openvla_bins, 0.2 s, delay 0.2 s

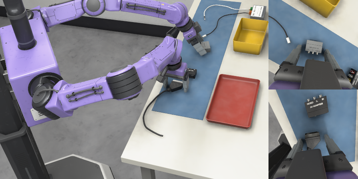R 166 -15 1694, 16 64 75, 90 21 -37, 76. L 292 -191 1858, 58 59 56, 2 68 -73, 80. Camera 1168, -10 -73 -68

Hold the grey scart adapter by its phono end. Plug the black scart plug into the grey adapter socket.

128 128 128 128 128 128 98 128 128 128 128 128 128 77
